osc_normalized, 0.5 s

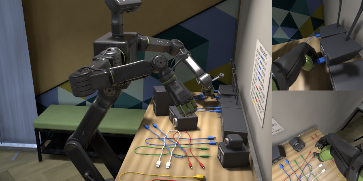R 411 -393 292, 29 46 -84, 60 -77 -21, 19, tips 15 30 125, 21 64 125, 4 64 125, -12 65 122, -27 67 109. L 544 382 34, 40 10 -91, 19 -98 -2, 0, tips 9 -57 99, 21 -40 102, 7 -45 63, -10 -43 56, -22 -42 51. Base. Camera 438 -1564 794, -19 92 -35, 98 20 0

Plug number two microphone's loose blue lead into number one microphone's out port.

[0.004, 0.000, -0.002, 0.000, 0.000, 0.000, 0.59, 0.000, 0.000, 0.000, 0.000, 0.000, 0.000, 0.000, 0.000, 0.000, 0.000, 0.000, 0.000, 0.000, 0.000, 0.000, 0.009, -0.008, 0.003, -0.008, 0.007, -0.005, 1.00, 0.000, 0.000, 0.000, 0.000, 0.000, 0.000, 0.000, 0.000, 0.000, 0.000, 0.000, 0.000, 0.000, 0.000, 0.000, 0.001, 0.000, -0.001]
